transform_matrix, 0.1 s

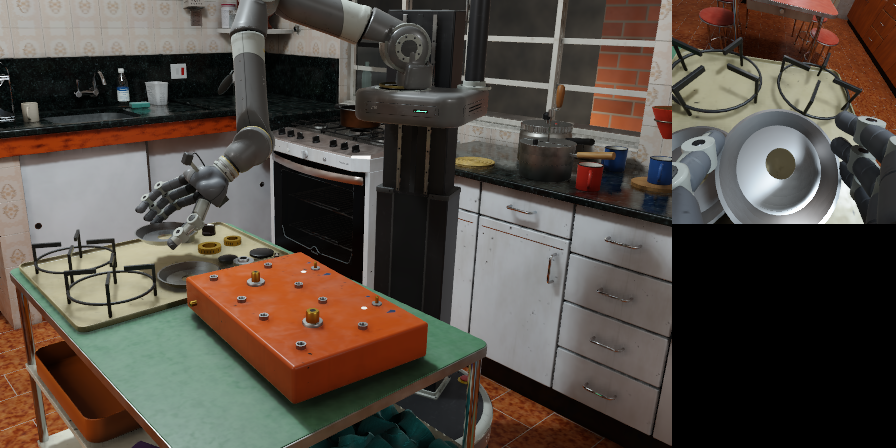R 631 -333 101, 66 -45 -60, -44 -88 17, 115, tips 0 -76 176, 30 62 178, 0 62 178, -30 73 177. Base. Camera 1651 639 545, -84 -44 -31, -47 88 1
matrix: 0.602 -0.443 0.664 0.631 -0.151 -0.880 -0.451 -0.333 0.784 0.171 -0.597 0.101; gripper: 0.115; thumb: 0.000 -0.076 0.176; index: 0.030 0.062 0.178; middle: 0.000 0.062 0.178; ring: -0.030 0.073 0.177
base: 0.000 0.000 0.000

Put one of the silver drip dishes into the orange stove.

matrix: 0.609 -0.397 0.686 0.652 -0.120 -0.901 -0.416 -0.284 0.784 0.172 -0.597 0.111; gripper: 0.113; thumb: 0.000 -0.073 0.177; index: 0.030 0.063 0.178; middle: 0.000 0.064 0.178; ring: -0.030 0.065 0.179
